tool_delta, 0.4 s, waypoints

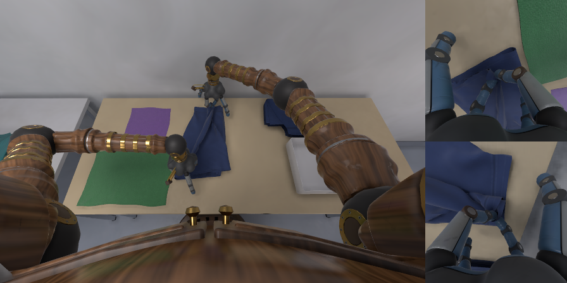R 5 840 703, 0 100 -1, 65 1 76, 0, tips 0 -11 174, 115 0 177, 1 9 172, -116 0 177. L -134 840 277, 0 100 0, -94 0 -35, 0, tips 0 8 176, 115 0 177, -1 -10 175, -116 0 177. Base. Camera 1705, 0 89 47, 100 0 0

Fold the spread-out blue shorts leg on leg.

R501499517500500500500t500518487i500500500m499475480r500500500 L497511520500500499500t500477482i500500500m502533473r500500500 B500500500
